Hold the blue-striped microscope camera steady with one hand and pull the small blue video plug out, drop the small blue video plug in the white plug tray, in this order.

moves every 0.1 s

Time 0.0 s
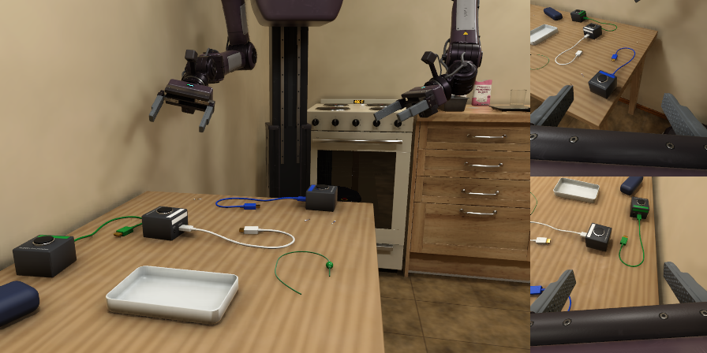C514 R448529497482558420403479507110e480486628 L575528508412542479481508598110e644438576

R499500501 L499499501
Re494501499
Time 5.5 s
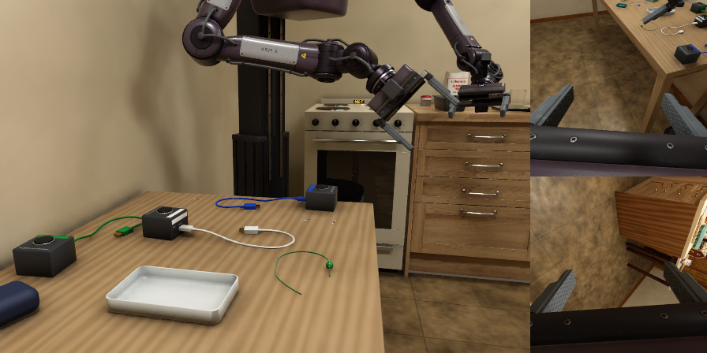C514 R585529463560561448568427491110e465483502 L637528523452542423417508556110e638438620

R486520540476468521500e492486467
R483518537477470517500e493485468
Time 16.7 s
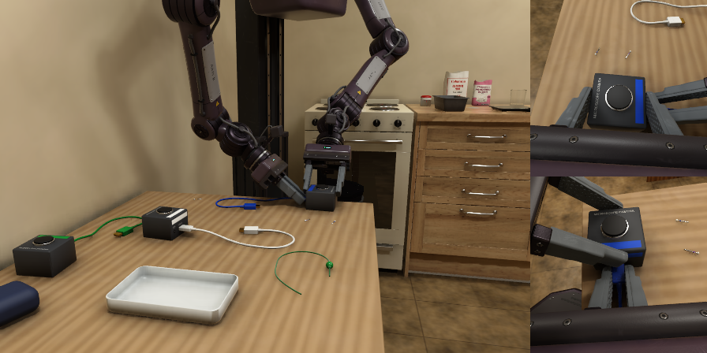C514 R523575489573564479472500404015e465465469 L533569484478564427404499528065e594483580

R493500503
R490500504
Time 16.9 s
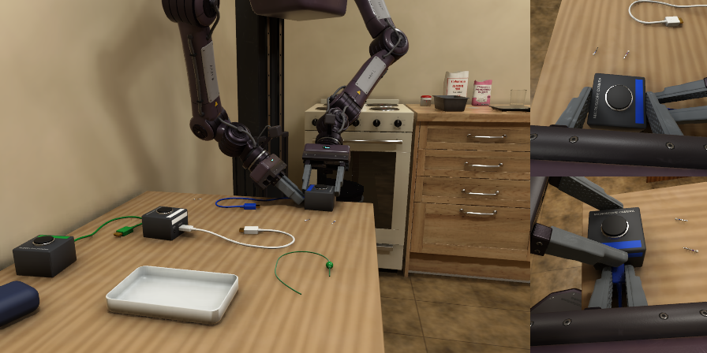C514 R522575489574564478472500404015e465466470 L532569484477564427404499529065e594483580

R488500504
R483499506
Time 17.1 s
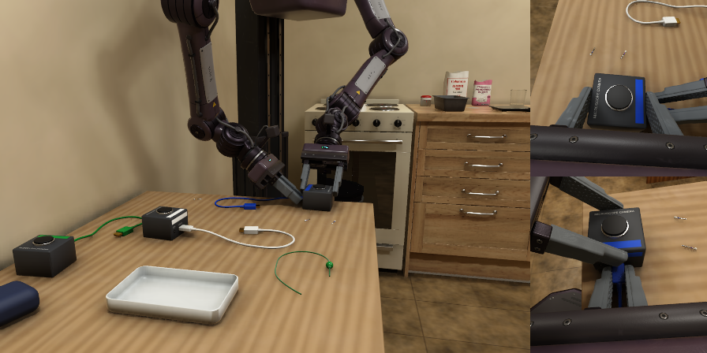C514 R521575489574564478472500404015e465466470 L531569484476564427404498529065e594483580

R479497507
R479486507
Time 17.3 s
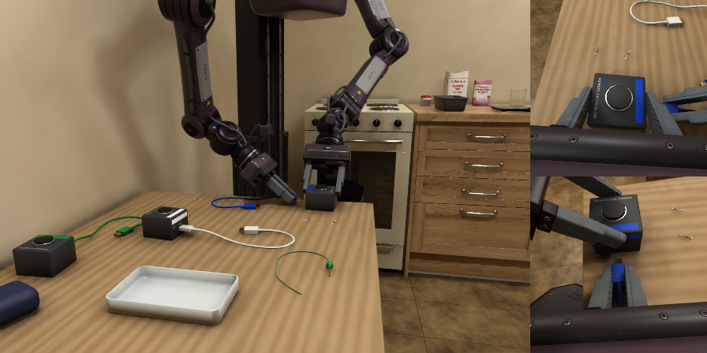C514 R516574491573565479472500404015e463465471 L533569484478564427404499528065e594483580

R489474505
R494474503
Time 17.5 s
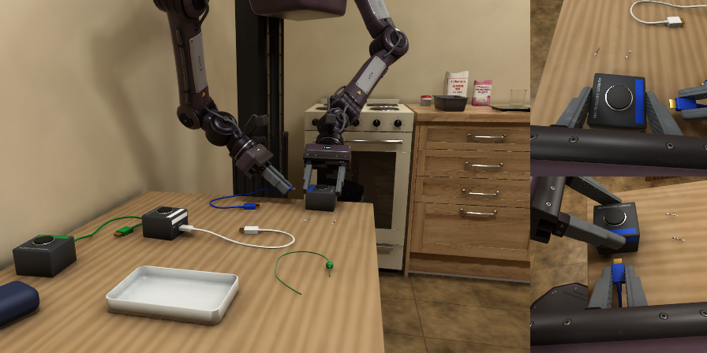C514 R514568491573565478472500404015e461461469 L533569484478564426404499528065e594483580

R498480502
R500489501
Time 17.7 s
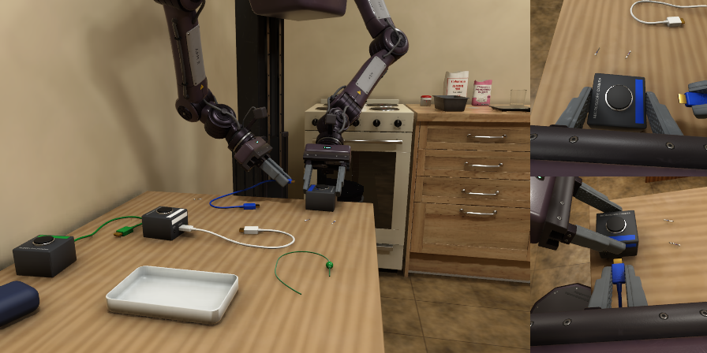C514 R514564492573565479472500404015e459458467 L533569484478564426404499528065e594483580

R500496501
hold
hold
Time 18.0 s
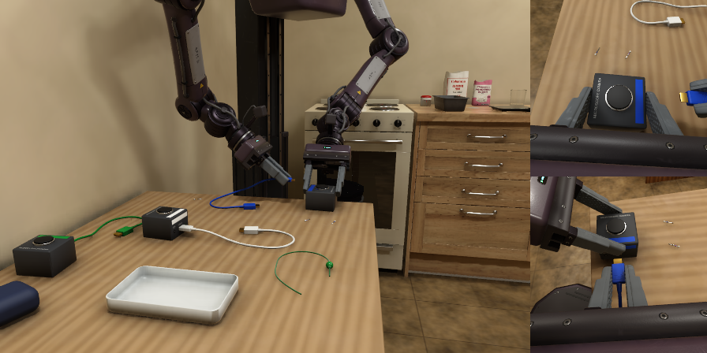C514 R514564491573565479472500404015e459457467 L533569484478564426404499528065e594483580

R499494499500501500500 L500500502500500500521
R498487496500502500500
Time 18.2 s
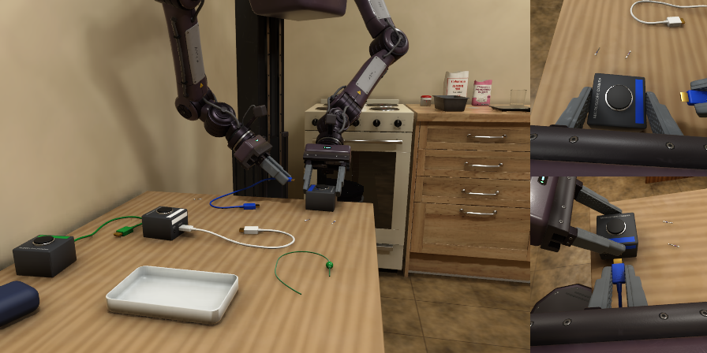C514 R513563491573565478472500404015e459457466 L533569484478564426404499528065e594483580

R497479493500503500500
R496471490500504500500
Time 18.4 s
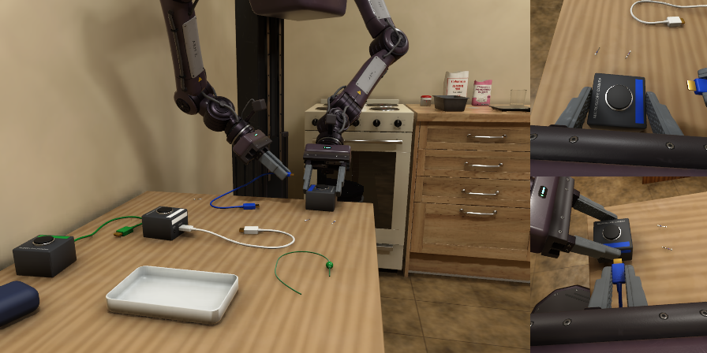C514 R513558489572565477469500405015e457453465 L533569484478564427404499528072e594483580

R494463486500505500500 L500499501
R493457484500506500500 L500497501
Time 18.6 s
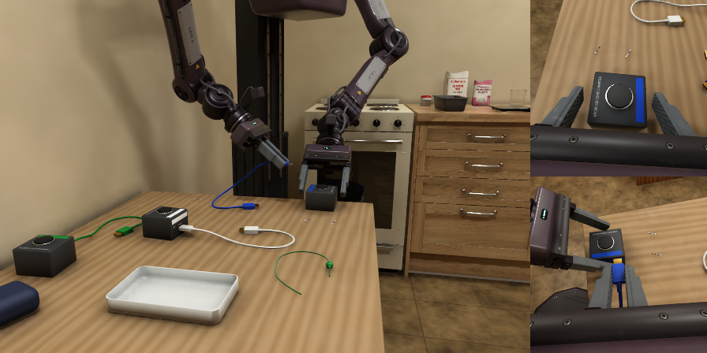C514 R511551486571565474466500406015e455446462 L533569484478564427404499528086e594483580

R493454483500507499500 L501493505
R492452482500508499500 L502487510500500500505
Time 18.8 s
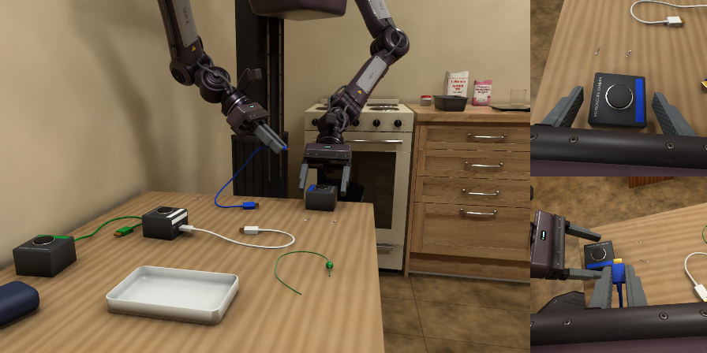C514 R510541482570565470461500408015e452437460 L533568485478564427404499528086e596482581

R492450481499508500500 L504479517
R492450480499507500500 L506473523500500500510
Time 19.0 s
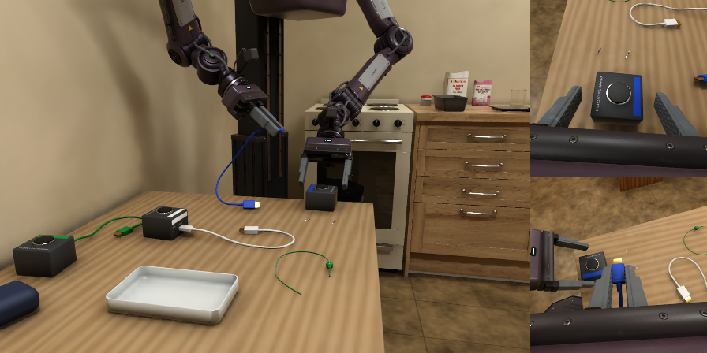C514 R508530477568565466455500411015e450426459 L534564488478564427404499528091e600481583

R491452478500507500500 L508470526
R490454475500507499500e496439508 L507470527500500500509
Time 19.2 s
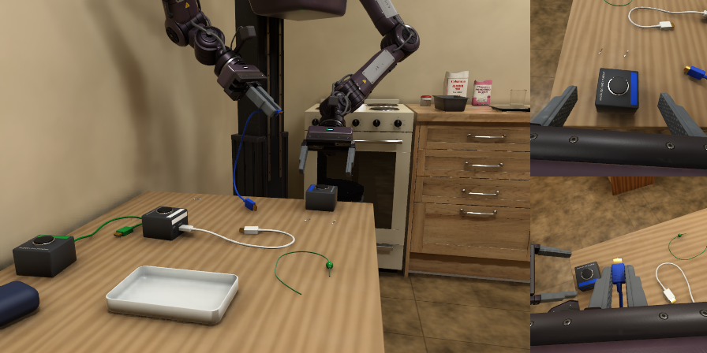C514 R506519472565566463450500413015e449413459 L536557494478565427404499528101e606479588

R488457472500507499500 L507470527
R486460468500508500500 L506473526
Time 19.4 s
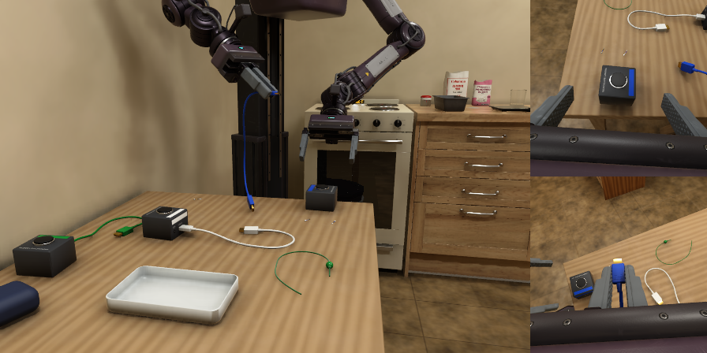C514 R503510466564565459446500416015e449400462 L538551500478565427404499528110e611477592

R484464464500508500500 L505479520
R484468460500507500500 L504485513
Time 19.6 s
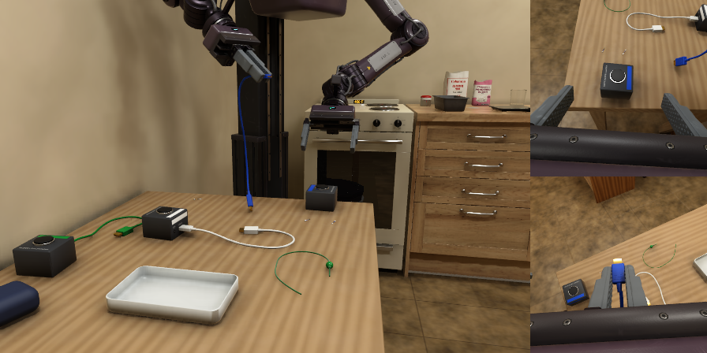C514 R500502458561566455441500420015e451387466 L539546504478565427404499528110e615475596

R483473457500507500500 L502492507
R482479454499508500500
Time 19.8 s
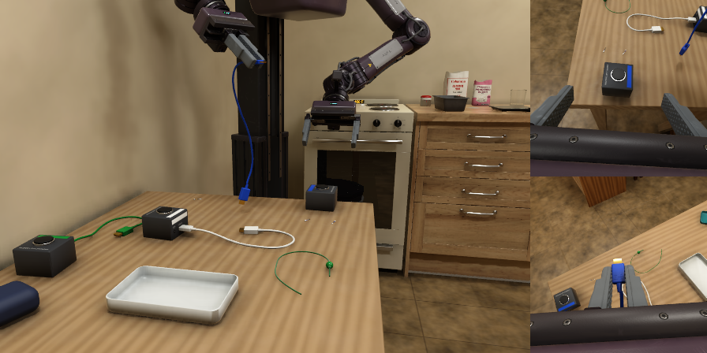C514 R496496448558566452436500423015e454377470 L540544506478565427404499528110e616474597

R481484453499508500500
R481488452500508500500
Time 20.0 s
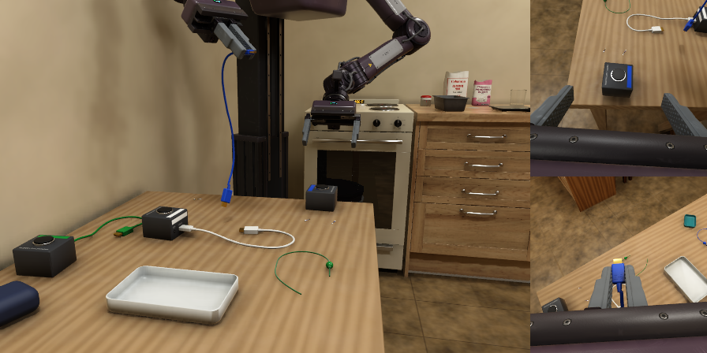C514 R492492438556565449432500427015e455373473 L540544506478565427404499528110e616474597

R481492451500507500500
R481497451499507501500
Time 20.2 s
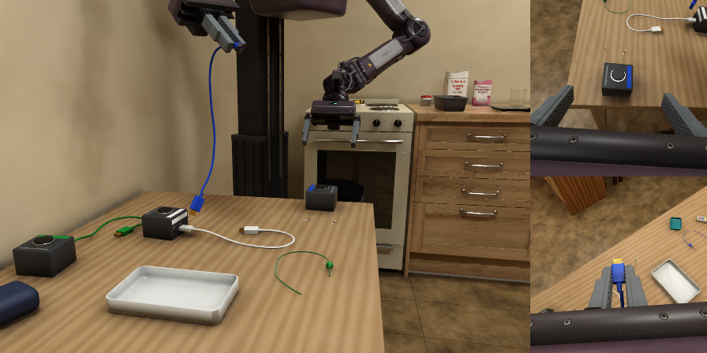C514 R488491426553566446428501430015e455371474 L539544506478565427404499528110e616474597

R482504452500508501500
R483511453500508500500
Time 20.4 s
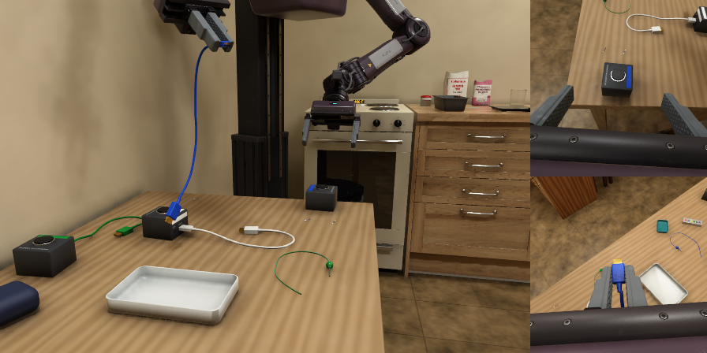C514 R484492415549566443424500435015e454373473 L539544506478565427404499528110e616474597

R484520456499508500500
R485529460499508501500
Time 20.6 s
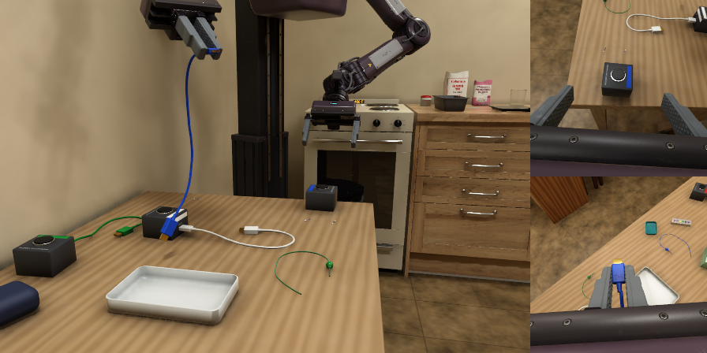C514 R480496405546566440421500439015e452379470 L539544506478565427404499528110e616474597

R488537466500508501500
R491542471500508501500
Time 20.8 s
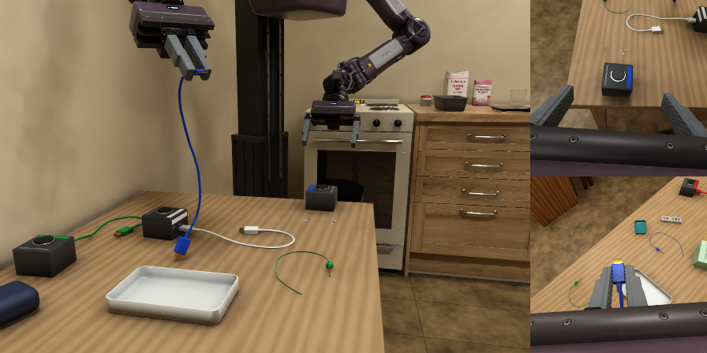C514 R477504397542566438417500444015e451387466 L539544506478565427404499528110e616474597

R494545478500508500500
R495548483500508500500
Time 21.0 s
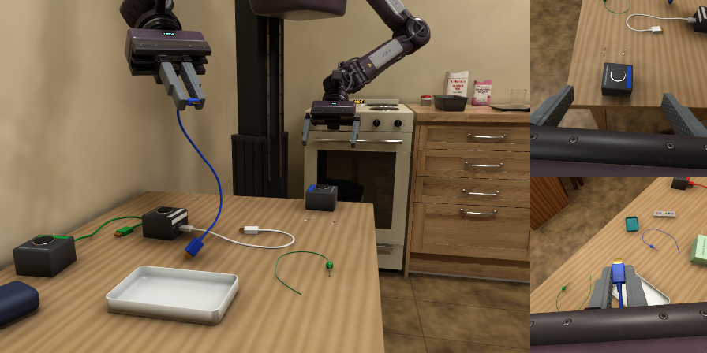C514 R476514391539566436414501449015e450397462 L539544505478565427404499528110e616474597

R496551487500508501500
R498552489500507501500
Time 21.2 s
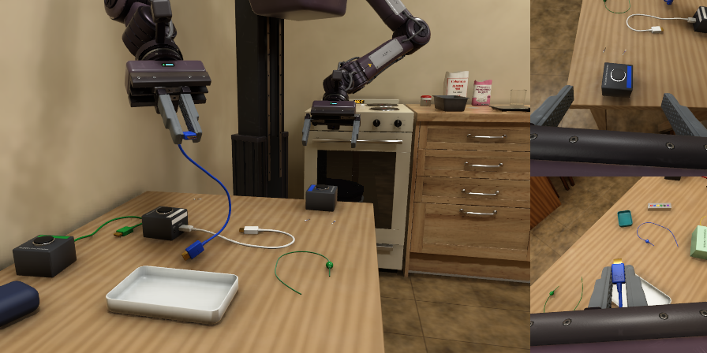C514 R475525387535566433411500454015e450408459 L539544506478565427404499528110e616474597

R499552491500507501500
R499552493500508501500
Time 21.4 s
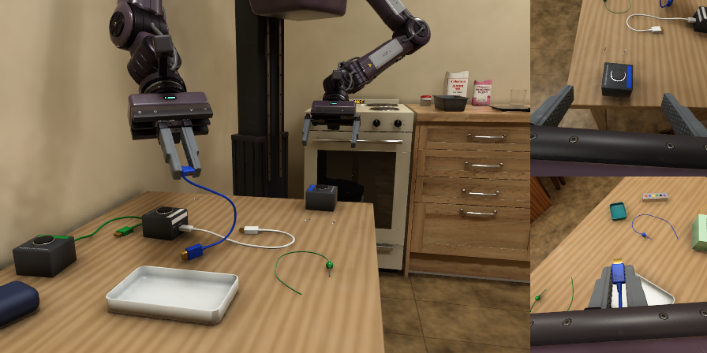C514 R475536384531566432409500459015e451419457 L539544506478565427404499528110e616474597

R499551494500508501500
R499548494500507501500
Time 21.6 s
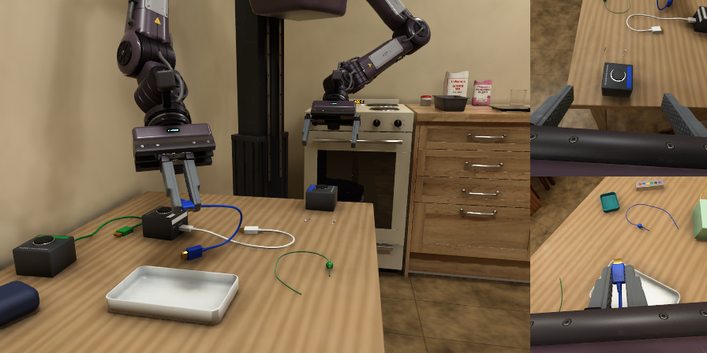C514 R474547382527566430407500464015e454430457 L539544506478565427404499528110e616474597

R499541496500506501500
R499534498500505501500
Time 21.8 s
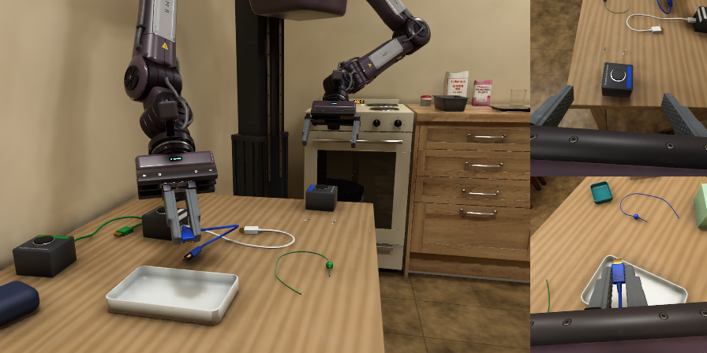C514 R474557380523566429405500469015e457440458 L539544506478565427404499528110e616474597

R499524499500503500500
R500516500500502500500
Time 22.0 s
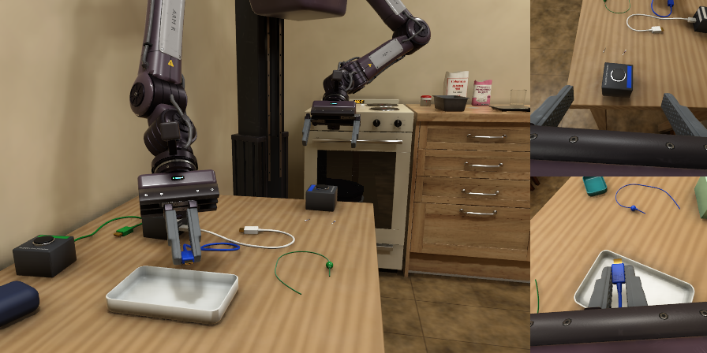C514 R474563379522566428404500471015e460447459 L540544506478565427404499528110e616474597

R500508501
hold
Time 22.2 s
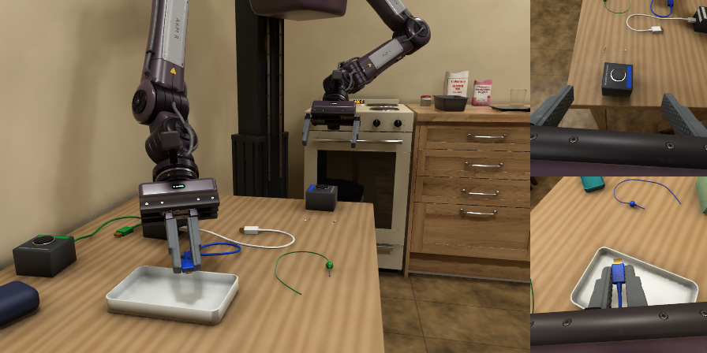C514 R474565379521566428404500472015e461449460 L539544506478565427404499528110e616474597

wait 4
R500498501
hold
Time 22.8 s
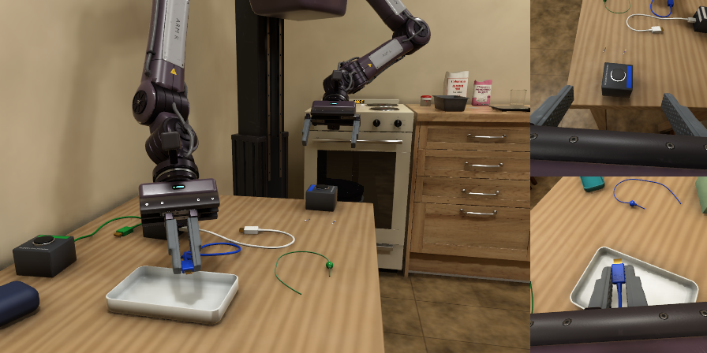C514 R474565379521567428404500472015e461449460 L539544506478565427404499528110e616474597

R500498502
hold
hold
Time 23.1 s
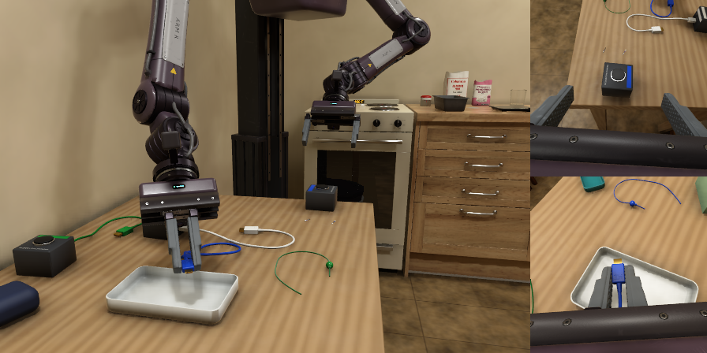C514 R474565379521567428404500472015e461449460 L539544506478565427404499528110e616474597

R501503502
R502508503
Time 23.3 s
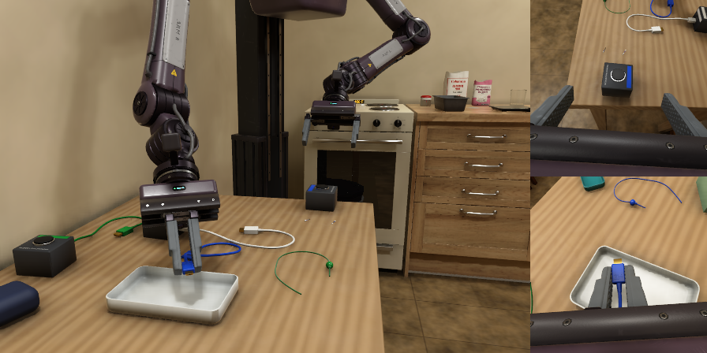C514 R474566379521567428404500472015e461450460 L539544506478565427404499528110e616474597

R502513504
R501516503
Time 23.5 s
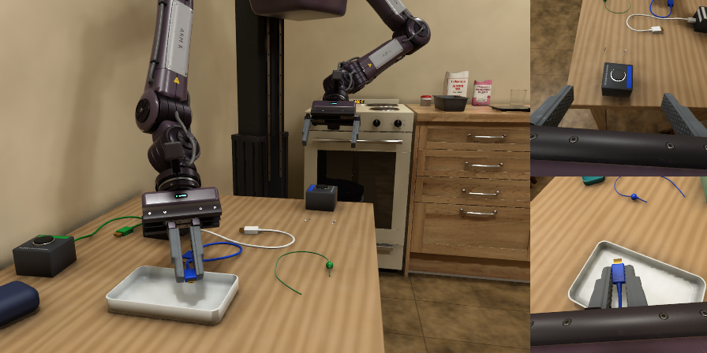C514 R475569380521567428404500472015e462453461 L539544506478565427404499528110e616474597

R501515503
R500511502500500500527
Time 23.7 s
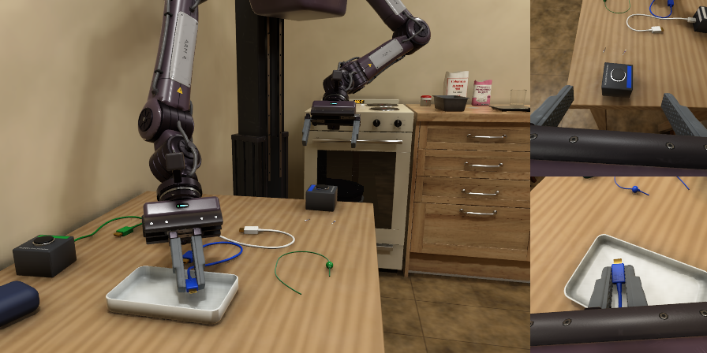C514 R475573380521567428404500472015e465458463 L539544506478565427404499528110e616474597

R500505501
hold
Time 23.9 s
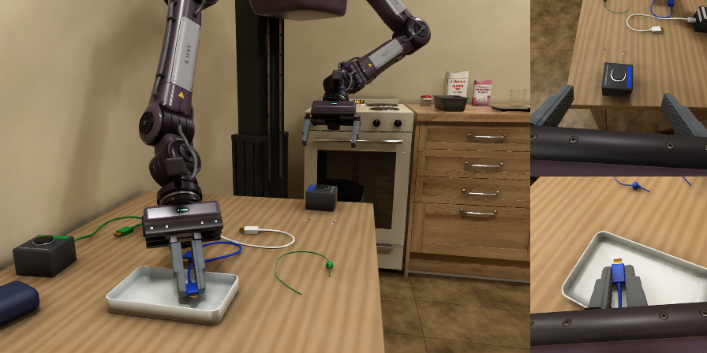C514 R475574380521567428404500472020e466460464 L539544506478565427404499528110e616474597

hold
hold
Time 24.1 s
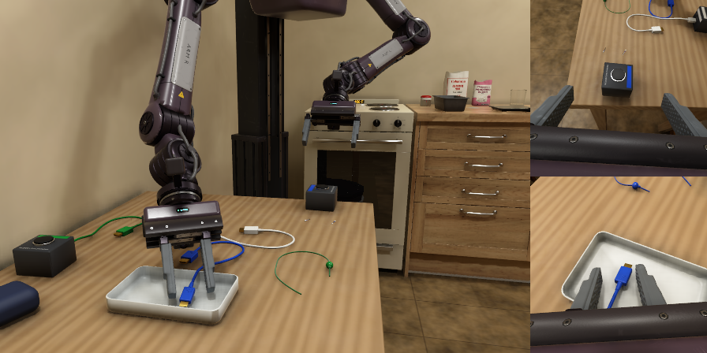C514 R475574380521567428404500472042e466460464 L539544506478565427404499528110e616474597

hold
hold
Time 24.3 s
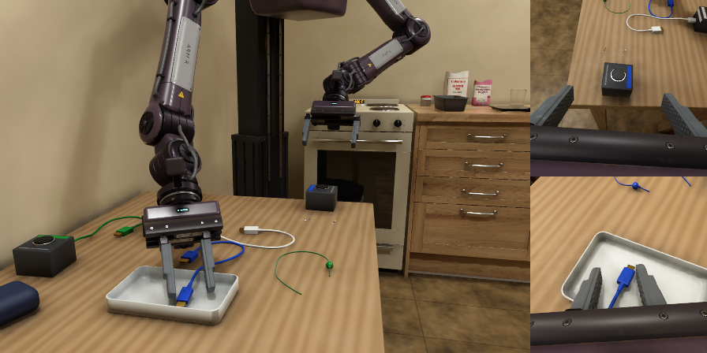C514 R475574380521567428404500472042e466460464 L539544506478565427404499528110e616474597

hold
R498492506
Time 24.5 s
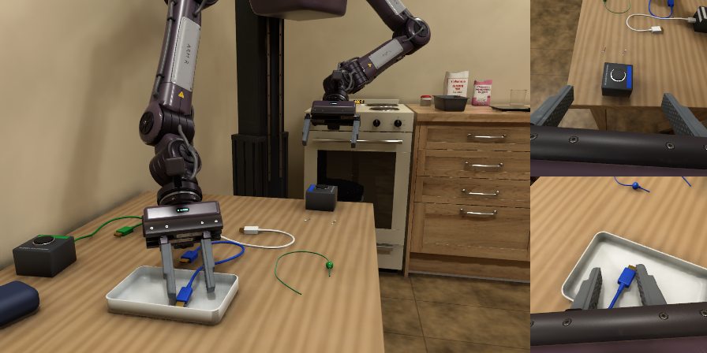C514 R475574380521567428404500472042e466460464 L539544506478565427404499528110e616474597

R497485511
R495476516
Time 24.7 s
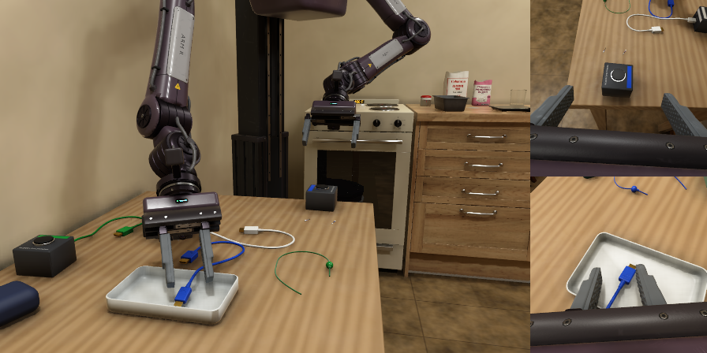C514 R474570382521567428404500472042e463455462 L539544505478565427404499528110e616474597

R495469521500500500526
R494463522
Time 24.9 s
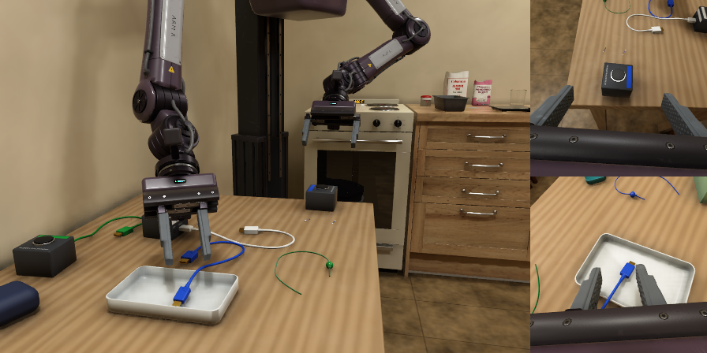C514 R473563387520567428404500472042e458446460 L539544506478565427404499528110e616474597

R494463521500500500540
R495463520499500500540
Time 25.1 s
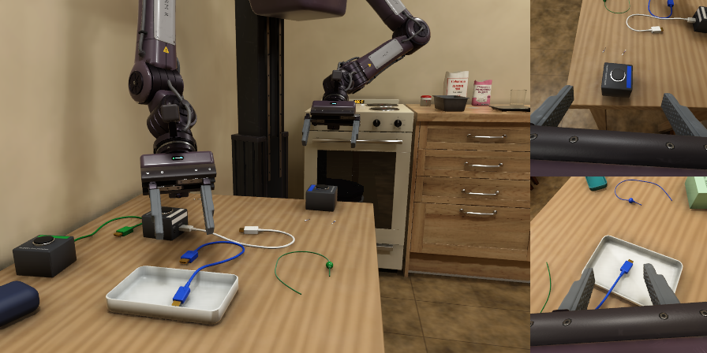C514 R472555391520567428404499473067e454436458 L539544506478565427404499528110e616474597

R496465519499500500540
R496472515500499500535
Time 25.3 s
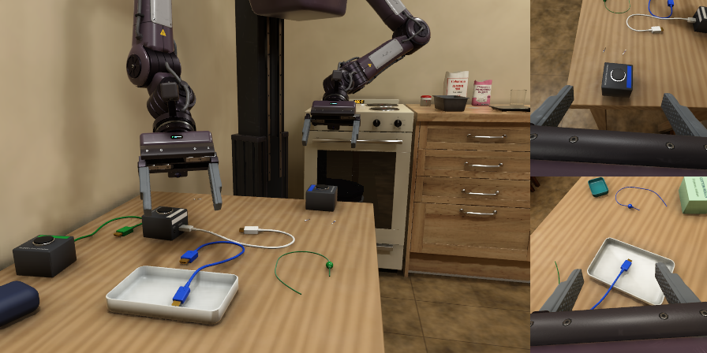C514 R471547395520566428404499473096e452428458 L539544506478565427404499528110e616474597

R498481510
R499490505
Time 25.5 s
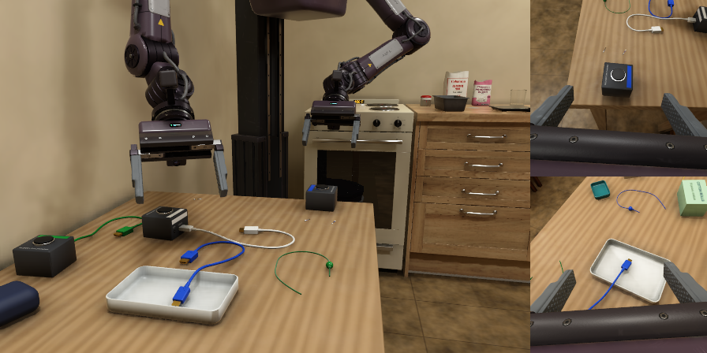C514 R470544397520567428404499472110e452423458 L539544506478565427404499528110e616474597

R499496502
hold
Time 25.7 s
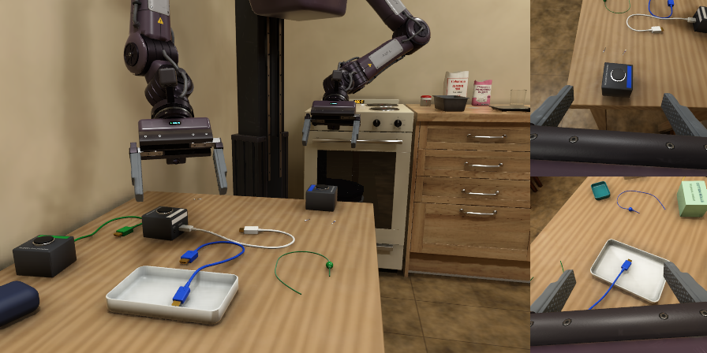C514 R470544397520566428404499472110e452422457 L539544506478565427404499528110e616474597

hold
hold
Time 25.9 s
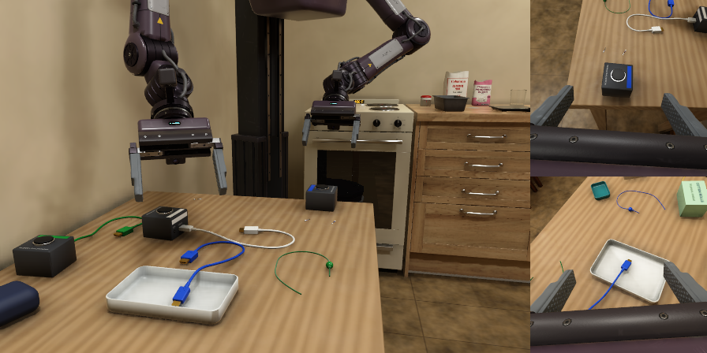C514 R470544397521566428404499472110e451422458 L539544505478565427404499528110e616474597

hold
hold
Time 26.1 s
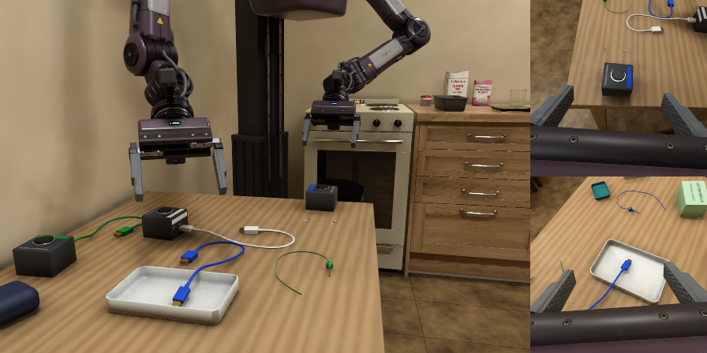C514 R470544397521566428404499472110e451422458 L539544506478565427404499528110e616474597

hold
hold
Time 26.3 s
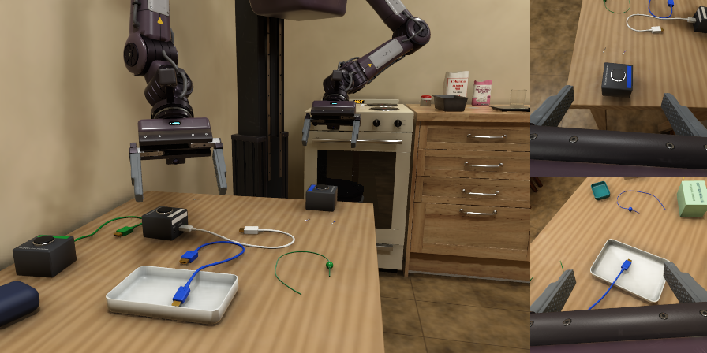C514 R470544397521566428404499472110e451422458 L539544506478565427404499528110e616474597

hold
